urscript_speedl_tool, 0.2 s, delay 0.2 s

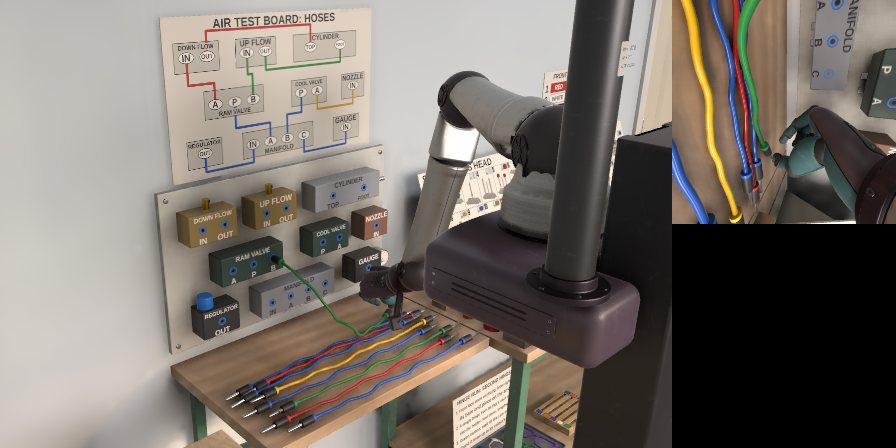R 110 718 1404, 28 70 65, -92 0 39, 8, tips 15 30 124, 15 63 125, 6 44 75, -10 41 66, -21 39 59. Base. Camera 1604, 0 35 94, 100 0 0

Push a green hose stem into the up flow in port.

speedl(in_tool([0.013, -0.001, 0.016, 0.00, 0.00, 0.00]), a=5)
rq_move(232)
set_thumb([0.000, 0.000, 0.000])
set_index([0.000, 0.000, 0.000])
set_middle([0.000, 0.000, 0.000])
set_ring([0.000, 0.000, 0.000])
set_little([0.000, 0.000, 0.000])
set_base([0.000, 0.000, 0.00])
